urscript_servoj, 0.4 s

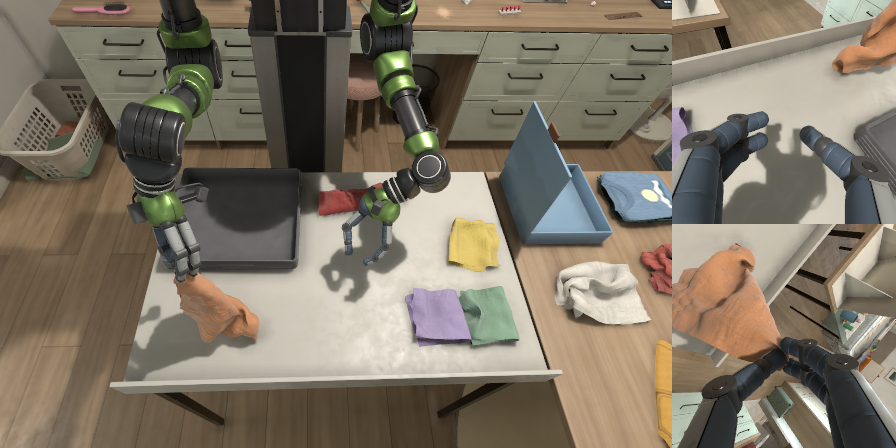R joints -4 -6 121 -17 -101 -45, 523 -195 271, 64 24 -73, 40 71 58, 0, tips 0 -7 146, 12 5 147, -12 5 146. L joints 14 -21 98 61 -85 15, 413 128 121, 67 -39 -63, -51 -86 0, 30, tips 0 24 146, 12 -23 147, -12 -23 147. Torso joints 801. Base. Camera 828 35 868, -55 5 -83, 4 100 3
servoj([-0.0714, -0.0992, 2.1047, -0.2987, -1.7685, -0.7915]) # right
rq_move(255) # right
set_thumb([0.000, -0.007, 0.146]) # right
set_index([0.012, 0.005, 0.147]) # right
set_middle([-0.012, 0.005, 0.146]) # right
servoj([0.2473, -0.3636, 1.7022, 1.0675, -1.4882, 0.2635]) # left
rq_move(194) # left
set_thumb([0.000, 0.024, 0.146]) # left
set_index([0.012, -0.023, 0.147]) # left
set_middle([-0.012, -0.023, 0.147]) # left
set_torso([0.801])
set_base([0.000, 0.000, 0.0000])

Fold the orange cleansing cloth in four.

servoj([-0.1154, -0.1543, 2.1791, -0.0979, -1.7386, -0.5109]) # right
rq_move(254) # right
set_thumb([0.000, 0.010, 0.137]) # right
set_index([0.012, -0.009, 0.140]) # right
set_middle([-0.012, -0.007, 0.141]) # right
servoj([0.2817, -0.3520, 1.6684, 1.0778, -1.5501, 0.1758]) # left
set_base([0.000, 0.000, -0.0001])
